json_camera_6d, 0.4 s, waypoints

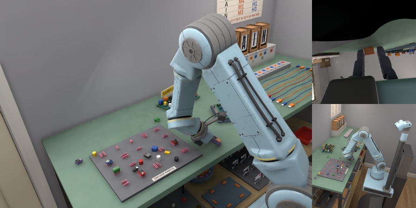R 222 140 895, 74 48 46, -25 -44 86, 26. Base. Camera 577, -8 -88 -47
{"arm": {"position": [0.222, 0.140, 0.895], "rotation": [-0.619, 0.758, 0.208, -0.250, -0.441, 0.862], "gripper": 0.026}, "base": [0.000, 0.000, 0.000]}

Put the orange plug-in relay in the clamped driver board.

{"arm": {"position": [0.223, 0.140, 0.896], "rotation": [-0.619, 0.757, 0.208, -0.250, -0.441, 0.862], "gripper": 0.000}, "base": [0.000, 0.000, 0.000]}
